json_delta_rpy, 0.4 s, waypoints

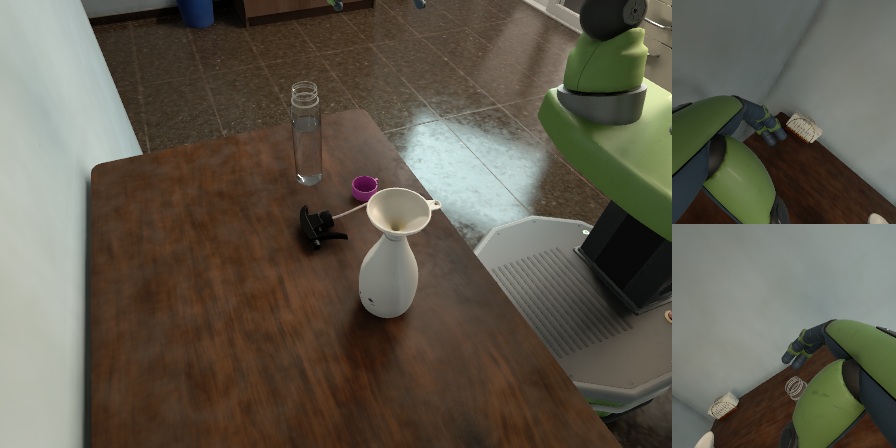R 579 -265 1059, 35 88 -32, 93 -35 4, 118, tips 15 -26 141, 23 110 144, 6 110 144. L 545 359 1061, 57 -66 -49, -73 -68 7, 118, tips 15 26 142, 23 -109 144, 6 -110 144. Camera 924 433 1345, -24 -63 -73, -93 36 0

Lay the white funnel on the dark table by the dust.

{"right": {"position": {"x": 39.5, "y": 124.0, "z": -3.5}, "rotation": {"roll": -25.4, "pitch": -4.3, "yaw": 10.2}, "thumb": {"thumb_x": 0.1, "thumb_y": 1.2, "thumb_z": 0.6}, "index": {"index_x": 0.0, "index_y": -2.2, "index_z": 0.0}, "middle": {"middle_x": 0.0, "middle_y": -2.1, "middle_z": 0.0}}, "left": {"position": {"x": 59.1, "y": -83.4, "z": -72.2}, "rotation": {"roll": -1.9, "pitch": -3.7, "yaw": -10.4}, "thumb": {"thumb_x": -0.1, "thumb_y": -0.8, "thumb_z": 0.6}, "index": {"index_x": 0.0, "index_y": 1.5, "index_z": -0.5}, "middle": {"middle_x": 0.0, "middle_y": 2.6, "middle_z": 0.0}}}
